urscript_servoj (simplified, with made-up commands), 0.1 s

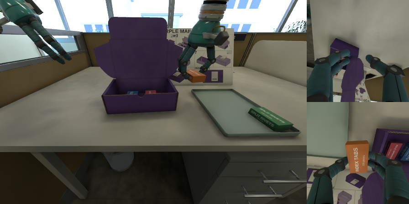R joints 92 55 -63 97 78 -87 -40, 554 -142 117, 15 3 -99, -20 98 0, 41, tips 0 -29 145, 12 29 146, -12 29 146. L joints 113 86 -99 95 125 -56 -130, 551 286 172, 16 -41 -90, 87 49 -7, 38, tips 0 28 145, 12 -27 147, -12 -27 146. Torso joints 420. Base. Head 0 32. Camera 191 0 223, 85 0 -53, 0 -100 0
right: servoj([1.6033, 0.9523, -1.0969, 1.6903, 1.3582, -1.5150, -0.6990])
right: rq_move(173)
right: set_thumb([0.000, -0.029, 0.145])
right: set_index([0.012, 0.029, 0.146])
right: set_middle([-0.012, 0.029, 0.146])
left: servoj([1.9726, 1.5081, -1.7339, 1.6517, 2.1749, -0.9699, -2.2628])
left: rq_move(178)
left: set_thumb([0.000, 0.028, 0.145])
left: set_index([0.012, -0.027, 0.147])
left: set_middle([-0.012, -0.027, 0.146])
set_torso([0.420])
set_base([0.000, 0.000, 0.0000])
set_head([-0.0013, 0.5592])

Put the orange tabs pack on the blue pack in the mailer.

right: servoj([1.6643, 0.7884, -1.1138, 1.6003, 1.3231, -1.5575, -0.5608])
right: rq_move(203)
right: set_thumb([0.000, -0.019, 0.143])
right: set_index([0.012, 0.021, 0.145])
right: set_middle([-0.012, 0.020, 0.144])
set_base([0.000, 0.000, 0.0001])
